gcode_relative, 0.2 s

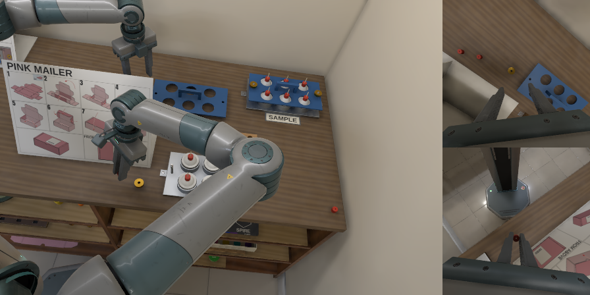R 432 20 94, -25 7 -96, 26 96 0, 16. L 732 203 131, 0 0 -100, 97 -26 0, 67. Base. Camera 171 -388 950, 50 22 -84, 55 -83 12

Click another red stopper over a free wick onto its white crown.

T1 G91 G1 X25.8 Y-37.5 Z11.7 A0.0 B0.0 C0.0 S0.4
T2 G91 G1 X0.0 Y-0.4 Z0.1
